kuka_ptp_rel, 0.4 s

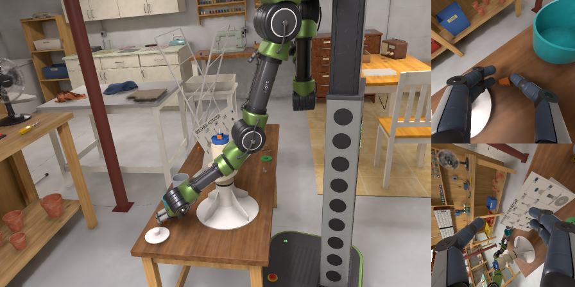R joints 75 -10 139 103 -99 118, 352 -376 497, 77 29 -56, -42 -43 -80, 78, tips 0 -42 145, 12 51 147, -12 54 147. L joints 35 12 48 46 -76 -12, 538 358 27, 74 -11 -67, -40 -87 -30, 25, tips 0 21 145, 12 -20 146, -12 -20 147. Torso joints 678. Base. Camera -191 1282 852, 41 -82 -41, -91 -40 -10

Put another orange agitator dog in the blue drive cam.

R: PTP_REL {A1 -0.05, A2 -0.01, A3 0.01, A4 -0.04, A5 0.03, A6 -0.01}
R: GRIP(78.5)
L: PTP_REL {A1 -0.04, A2 0.12, A3 -0.38, A4 0.07, A5 0.20, A6 -0.17}
L: GRIP(21.1)
L: SET_thumb({thumb_x 0.0, thumb_y -5.1, thumb_z 0.0})
L: SET_middle({middle_x 0.0, middle_y 3.6, middle_z -0.3})
